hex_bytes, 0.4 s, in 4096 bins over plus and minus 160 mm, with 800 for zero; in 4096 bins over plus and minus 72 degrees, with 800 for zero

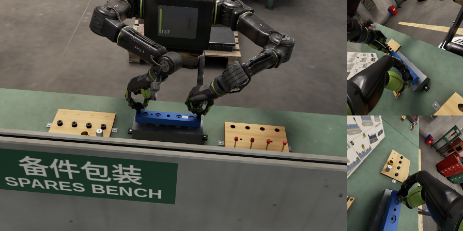R -89 927 1052, -1 100 -1, -97 0 26, 20, tips 16 30 124, 23 65 125, 6 64 125, -10 43 56, -22 41 51. L 130 928 1035, 0 100 0, 93 0 -37, 20, tips 16 -29 125, 24 -64 126, 7 -65 125, -10 -43 56, -22 -42 51. Base. Camera 1869, 3 68 73, 100 -4 0

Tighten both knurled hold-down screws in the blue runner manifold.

7FB8007FD7FE8017BCEF97DE70F84B81388E8267FF8908378008008008008008007F77F180C8077FA7B9ECD7F78C38348157718268017B082F800800800800800800800800800
